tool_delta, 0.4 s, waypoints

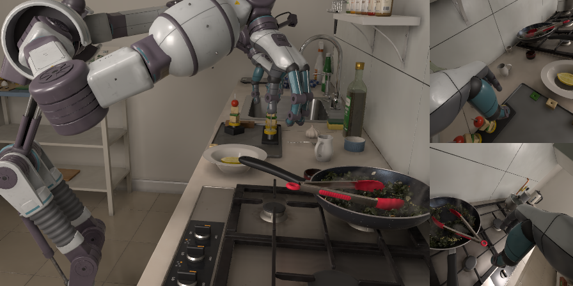R 148 211 846, -3 100 -2, 39 -1 -92, 76, tips 21 10 153, 30 106 155, 5 106 155. L 185 319 1435, -10 98 -15, -84 0 54, 30, tips 21 -23 153, 22 -92 155, 9 -54 93. Base. Camera 480, 0 32 95, 100 0 0

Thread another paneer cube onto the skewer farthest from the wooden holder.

R500501500500500500501t500500500i500501500m500499500 L576522566505500470495t500497500i500504500m500500500 B500500500
